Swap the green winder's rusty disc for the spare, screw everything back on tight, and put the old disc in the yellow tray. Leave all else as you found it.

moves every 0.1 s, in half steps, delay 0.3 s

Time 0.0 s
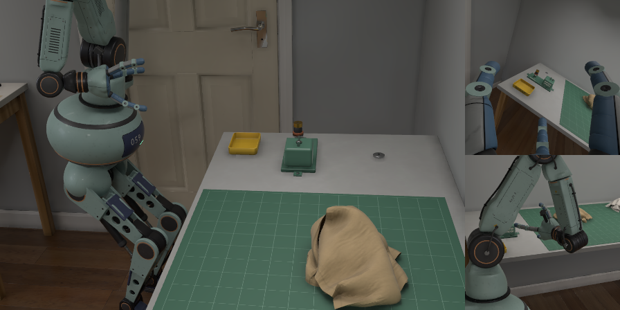C526 R430630647598506516516507401142t500418647i571541647m429541647e391546664

hold
B501499500
B503497500
B506493500
B509489500
B512486500
B515483501
B517480501
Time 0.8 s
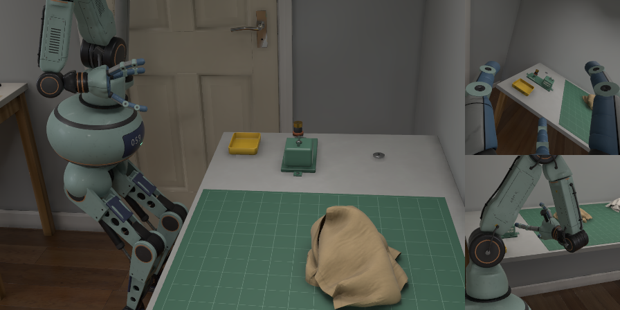C526 R431630645598507516516507401142t500418647i571541647m429541647e391546662

B520477501
B522474500
B524472500
B526470501
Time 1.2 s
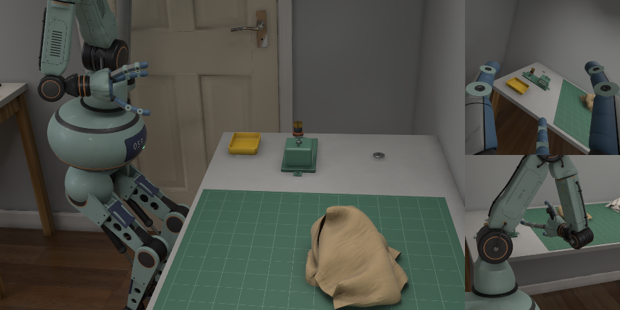C526 R435630636598507516516507401142t500418647i571541647m429541647e395546653

B528468501
B530465501
B531464501
B532463501
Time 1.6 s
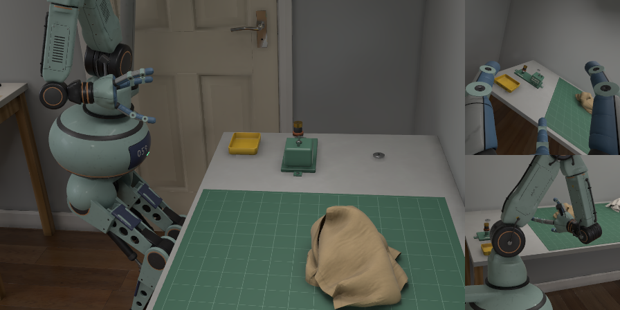C526 R440630621598507516516507402142t500418647i571541647m429541647e401546638

B532463501
B532463501
B533462500
B534461500
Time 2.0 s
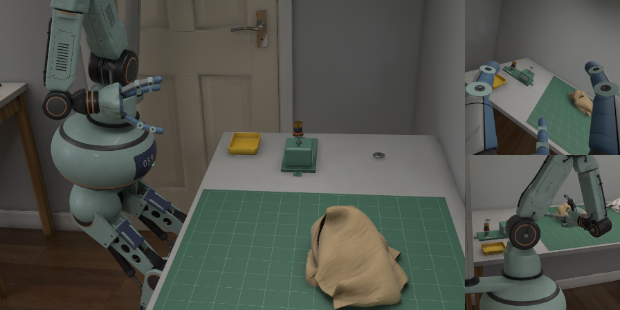C526 R448630602598507517516507402142t500418647i571541647m429541647e409546618

B533462501
B532463501
B531464501
B530465501
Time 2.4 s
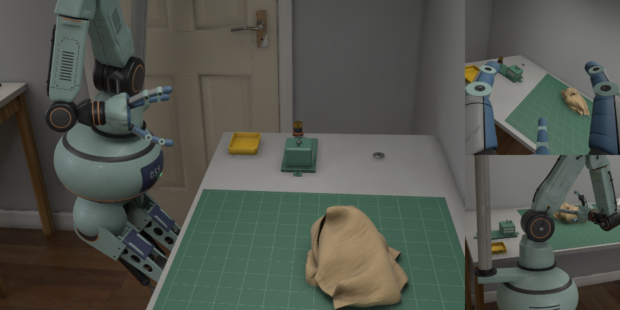C526 R456630581598507517516507402142t500418647i571541647m429541647e417546598

B528468501
B527469501
B525471500
B523473500
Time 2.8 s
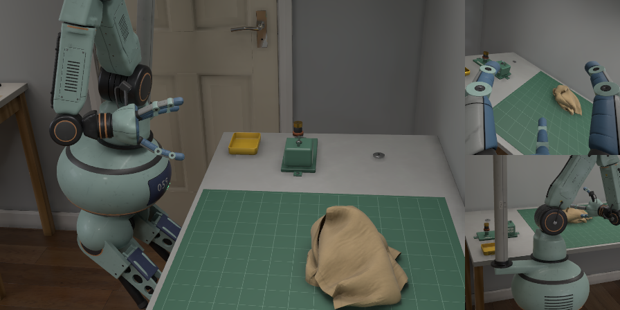C526 R465630559598507517517507402142t500418647i571541647m429541647e426546574

B520476501
B518480501
B515482500
B513485500
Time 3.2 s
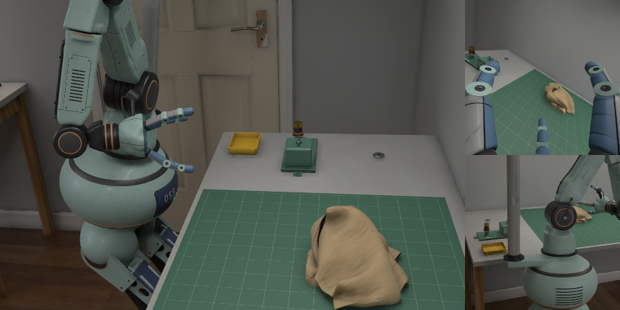C526 R471630545598507517517507402142t500418647i571541647m429541647e431546562

B510489500
B507492500
hold
B501499500
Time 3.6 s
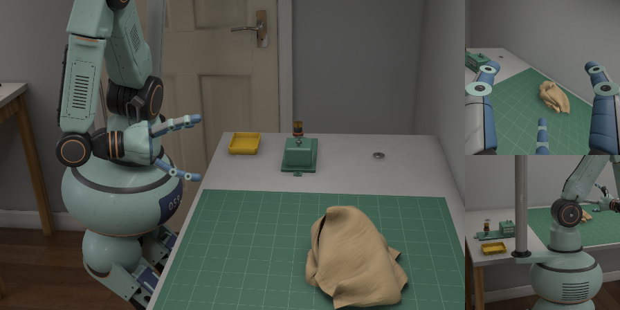C526 R475630535598507517517507402142t500418647i571541647m429541647e435546552

hold
hold
hold
hold
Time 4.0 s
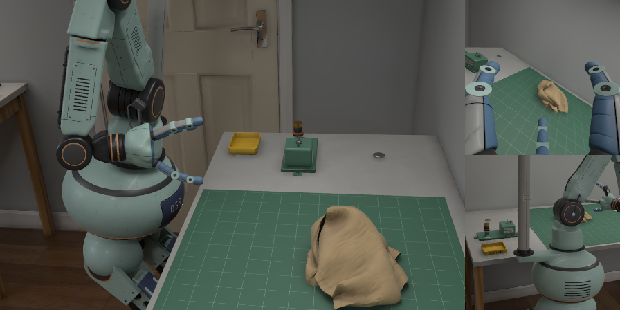C526 R476630533598506517517507402142t500418647i571541647m429541647e436546549

hold
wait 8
R512504492499500504500t500503500i497498500m503498500
R530508483497500510500t500512500i490494500m510494500
R552514473496502517500i490494500m510494500
